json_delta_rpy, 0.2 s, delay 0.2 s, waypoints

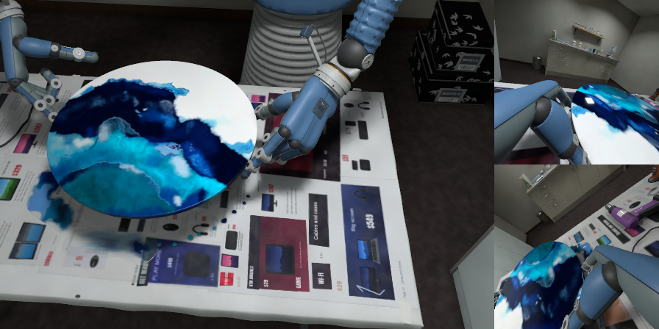R 698 -586 898, 4 86 -50, 81 -33 -49, 112, tips 26 -18 196, 23 170 196, 10 70 120, -19 65 107. L 800 -130 855, -3 -74 -67, -100 3 0, 110, tips 22 18 196, 25 -167 197, 10 -70 120, -18 -64 107. Camera 1471 -95 1651, -60 -4 -80, -7 100 1

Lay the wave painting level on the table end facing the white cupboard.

{"right": {"position": {"x": 1.9, "y": 5.3, "z": 26.9}, "rotation": {"roll": 0.7, "pitch": -0.8, "yaw": 1.7}, "grip": 0.71, "thumb": {"thumb_x": -0.2, "thumb_y": 0.4, "thumb_z": 0.1}, "index": {"index_x": 7.5, "index_y": -5.4, "index_z": 3.2}, "middle": {"middle_x": -0.2, "middle_y": -0.4, "middle_z": -0.2}, "ring": {"ring_x": 0.5, "ring_y": -0.6, "ring_z": 0.5}}, "left": {"position": {"x": 0.6, "y": -3.9, "z": 27.5}, "rotation": {"roll": -0.2, "pitch": -0.3, "yaw": 0.1}, "thumb": {"thumb_x": 9.6, "thumb_y": -0.2, "thumb_z": 0.9}, "index": {"index_x": 5.6, "index_y": 1.0, "index_z": 1.0}, "middle": {"middle_x": 0.1, "middle_y": 0.4, "middle_z": -0.1}, "ring": {"ring_x": 0.0, "ring_y": 0.0, "ring_z": -0.1}}}
